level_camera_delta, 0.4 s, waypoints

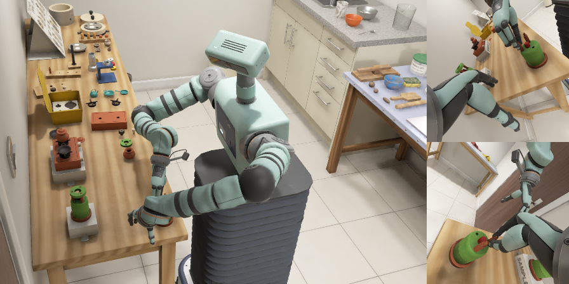R -110 1063 1115, -1 99 -14, -18 -14 -97, 0, tips 13 31 105, 13 50 106, 6 37 59. L -143 1060 969, 0 100 0, 64 0 -77, 81, tips 13 10 103, 18 -89 104, 3 -90 105. Base. Camera 1164, 4 59 81, 100 -7 0

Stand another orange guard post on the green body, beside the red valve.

R500500500500500500503t500497500i500503500m500500501 L499499500 B500500500
